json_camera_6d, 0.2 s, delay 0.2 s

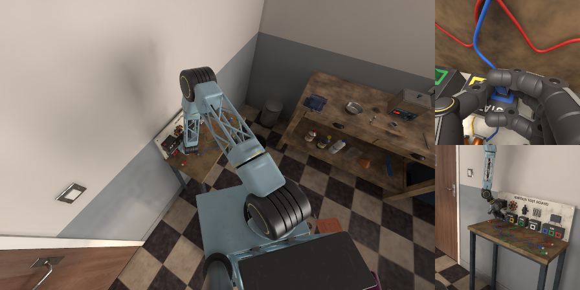R -255 6 1261, -31 -3 95, -62 76 -18, 22, tips 0 -32 176, 30 -16 151, 0 13 178, -30 -19 146. Base. Head -13 58. Camera 1139, 0 -52 -85
{"arm": {"position": [-0.255, 0.006, 1.261], "rotation": [0.721, 0.644, 0.257, -0.619, 0.765, -0.181], "gripper": 0.022, "thumb": [0.000, -0.032, 0.176], "index": [0.030, -0.016, 0.151], "middle": [0.000, 0.013, 0.178], "ring": [-0.030, -0.019, 0.146]}, "base": [0.000, 0.000, 0.000], "head": [-0.222, 1.021]}

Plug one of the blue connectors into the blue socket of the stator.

{"arm": {"position": [-0.239, 0.008, 1.261], "rotation": [0.710, 0.655, 0.258, -0.568, 0.750, -0.339], "gripper": 0.021, "thumb": [0.000, -0.031, 0.176], "index": [0.030, -0.016, 0.152], "middle": [0.000, 0.013, 0.178], "ring": [-0.030, -0.020, 0.146]}, "base": [0.000, 0.000, 0.000], "head": [-0.222, 1.021]}
